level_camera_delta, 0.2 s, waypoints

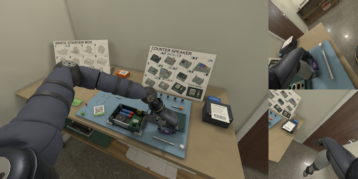R 500 245 125, 0 100 0, 54 0 84, 96, tips 15 -12 123, 21 106 124, 4 106 125, -13 107 122, -28 104 102. L 158 529 367, 0 100 0, -97 0 22, 26, tips 15 -19 125, 15 -76 126, 6 -44 74, -10 -40 66, -21 -39 60. Base. Head 33 37. Camera 556, 0 60 80, 100 0 0

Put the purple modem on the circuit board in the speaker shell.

R500500500 L500500500500500500489t500493500i500509500m500500500r500500500l500500500 B500500500 E499500
